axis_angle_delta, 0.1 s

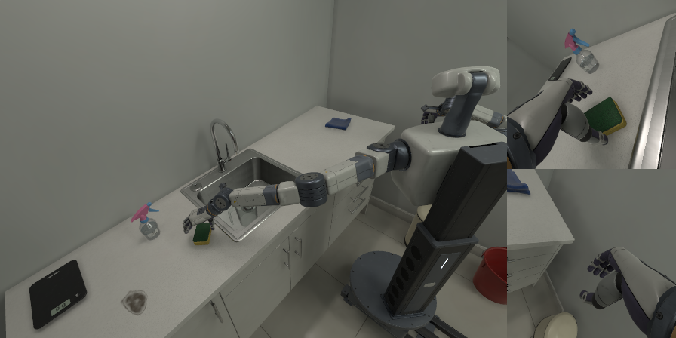R 469 -250 1043, 15 -4 -99, 96 -24 15, 42, tips 15 18 124, 21 75 125, 4 75 125, -12 76 122, -28 77 110. L 20 975 968, 2 20 -98, -8 -98 -20, 88, tips 15 5 124, 21 -99 125, 4 -99 125, -13 -98 122, -27 -97 106. Camera -648 694 1755, 79 2 -61, -6 -99 -12

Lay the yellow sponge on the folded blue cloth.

right position: 0.0 0.0 0.0; rotation: -0.24 0.07 -0.97 0.1; gripper: 4.2; thumb: 0.0 0.0 0.0; middle: 0.0 0.0 0.0; ring: 0.0 0.0 0.0; little: 0.0 0.0 0.0
left position: -0.2 0.0 -2.3; rotation: 0.01 0.03 1.00 0.8; gripper: 8.8; thumb: 0.0 0.0 0.0; index: 0.0 0.0 0.0; middle: 0.0 0.0 0.0; ring: 0.0 0.0 0.0; little: 0.0 -0.2 0.0
